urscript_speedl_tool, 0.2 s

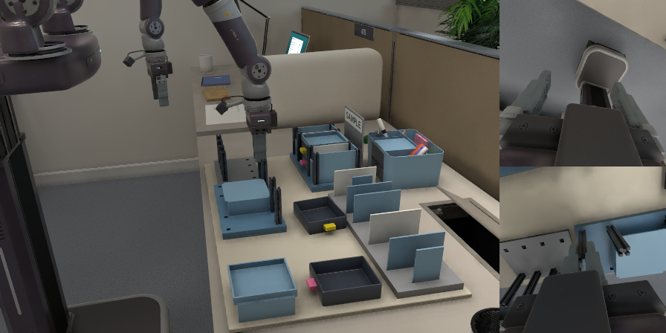R 3 431 1103, 0 100 1, 14 0 -99, 13. L -308 358 1462, -1 100 0, 36 0 -93, 94. Base. Camera 534, -2 39 92, 100 5 0

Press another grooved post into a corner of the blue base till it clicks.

speedl(in_tool([-0.003, -0.001, 0.002, 0.00, 0.00, 0.00]), a=5) # right
rq_move(255) # right
speedl(in_tool([0.000, 0.000, 0.000, 0.00, 0.00, 0.00]), a=5) # left
rq_move(0) # left
set_base([0.000, 0.000, 0.00])
